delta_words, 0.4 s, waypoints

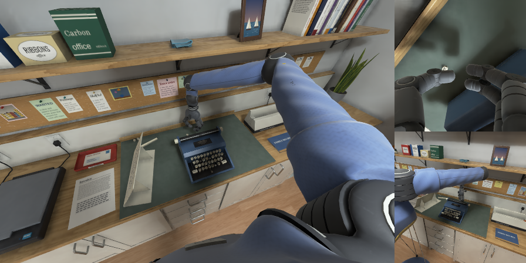R -32 725 752, 0 100 -1, 89 0 -45, 19, tips 0 -21 159, 15 20 160, -15 20 159. Base. Head -20 45. Camera 821, 0 71 70, 100 0 0

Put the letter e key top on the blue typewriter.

R left 53 down 27 near 1 cw 25t500500500i500500500m500500500 B500500500 E500500
